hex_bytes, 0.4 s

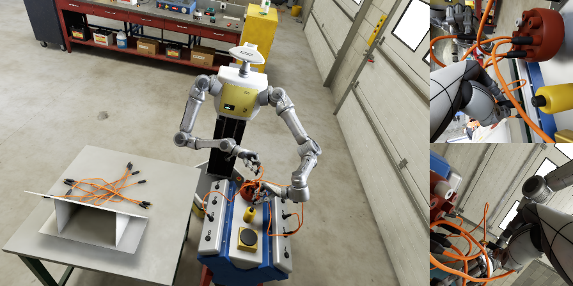R 376 995 922, 33 7 -94, 94 -3 33, 0, tips 17 40 133, 18 60 135, 7 49 67, -11 46 60. L 361 1049 763, -69 64 -32, 44 3 -90, 0, tips 16 -38 134, 17 -60 135, 7 -48 68, -11 -47 60. Base. Camera 1200, 10 66 74, 99 -14 0

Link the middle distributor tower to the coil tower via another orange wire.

8F983B82984C7D2811FFF82780180080A80C80D800800800800800800800800800800800800FFF7FE7FF7F780680F7F2800800800800800800800800800
